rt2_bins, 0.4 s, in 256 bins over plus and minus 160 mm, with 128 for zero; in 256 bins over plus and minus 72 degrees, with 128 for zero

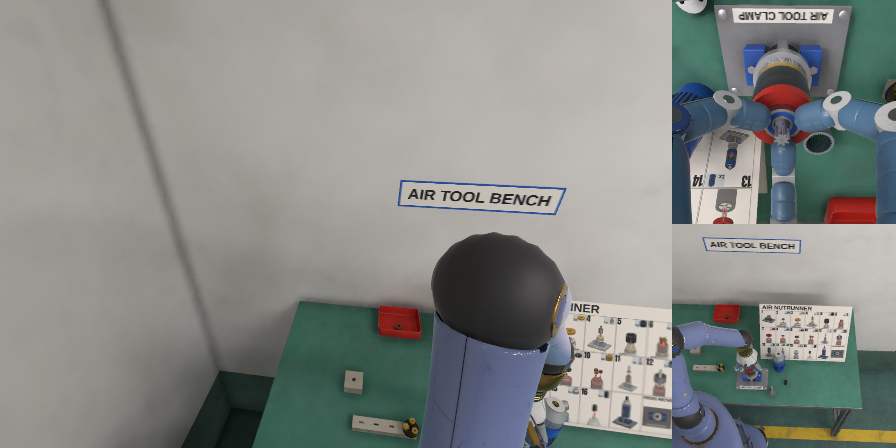R 229 -274 135, 0 0 -100, 80 59 0, 20, tips 0 -19 133, 15 8 132, -15 9 133. Base. Camera 27 125 789, 83 -25 -51, -28 -96 0

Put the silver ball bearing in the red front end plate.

0 128 128 129 128 128 128 213 128 123 130 132 130 130 123 131 130 128 128 128
